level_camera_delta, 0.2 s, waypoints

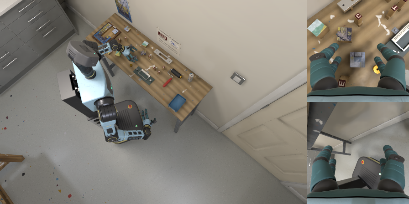R -124 1632 424, 6 54 84, 55 69 -48, 112, tips 19 -66 131, 19 66 131, -19 66 131, -19 -66 131. L -238 1441 922, 63 78 4, 7 0 -100, 87, tips 19 52 132, 19 -52 132, -19 -51 131, -19 51 131. Base. Camera 2324, -5 95 32, 100 5 0

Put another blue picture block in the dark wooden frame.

R500500500500500500500t500500500i500500500m500500500r500500500 L499525500500500500481t500490500i500511500m500512500r500489500
